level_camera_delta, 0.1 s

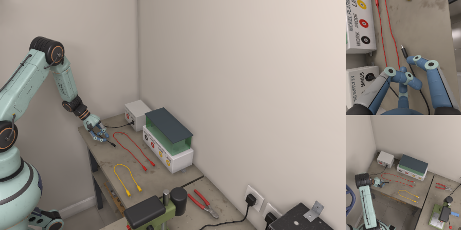R -301 998 1156, 66 73 -15, -72 68 16, 26, tips 0 29 103, 15 8 146, -15 8 146. Camera 1047, 3 58 81, 100 -6 0

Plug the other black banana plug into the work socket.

R515514498500502500501t500499500i500500500m499500500
